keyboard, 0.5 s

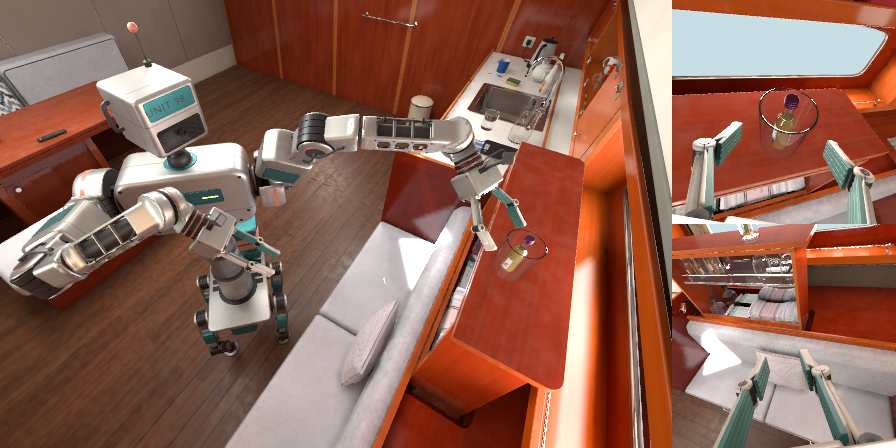R -152 637 424, 78 62 -9, -11 0 -99, 44. L 424 556 459, 49 58 -65, -80 0 -60, 112. Camera 842, 2 76 65, 100 -3 0

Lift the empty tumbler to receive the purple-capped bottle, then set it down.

L> a16 r19 w22
